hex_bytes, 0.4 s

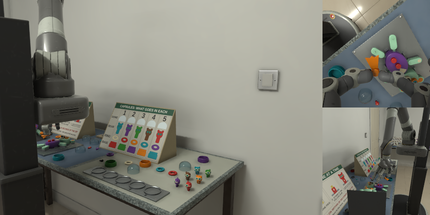R -585 341 1322, 0 100 3, -22 -3 97, 9, tips 0 -19 158, 30 110 168, 0 14 160, -30 111 168. Base. Camera 441, 0 15 99, 100 -1 0

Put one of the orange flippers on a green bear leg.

9F88D6935800800800FFF800800800800800800800800800800800800800800800
